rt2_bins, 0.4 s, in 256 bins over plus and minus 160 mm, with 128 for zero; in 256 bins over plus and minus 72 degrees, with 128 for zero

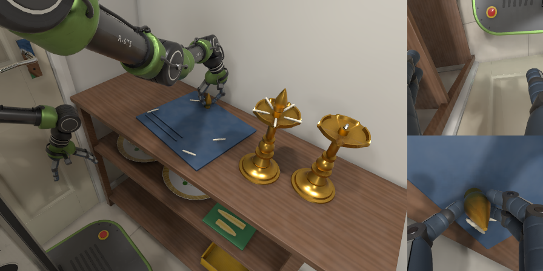R 689 32 866, -13 12 -98, -86 48 18, 25, tips 0 -21 145, 12 22 146, -12 22 147. L 159 206 677, 17 -3 -98, -97 17 -17, 126, tips 0 75 145, 12 -74 147, -12 -74 147. Base. Camera 31 -569 1466, 55 51 -67, 72 -69 7

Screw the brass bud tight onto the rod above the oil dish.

0 126 85 147 128 128 127 234 128 128 128 128 128 128 128 128 128 128 128 128 128 128 128 0 128 128 128 128 128 128 128 128 128 128 128 128
